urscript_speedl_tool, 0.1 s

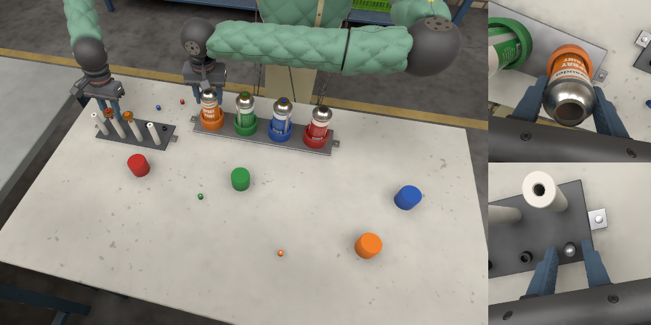R -451 735 649, -5 97 -22, -97 0 23, 30. L -121 654 630, 0 100 0, -100 0 9, 53. Base. Camera 764, -2 85 53, 100 3 0

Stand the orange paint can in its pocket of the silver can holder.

speedl(in_tool([0.000, 0.000, 0.000, 0.00, 0.00, 0.00]), a=5) # right
rq_move(233) # right
speedl(in_tool([-0.003, 0.003, 0.005, -0.03, 0.01, -0.01]), a=5) # left
rq_move(79) # left
set_base([0.000, 0.000, 0.00])
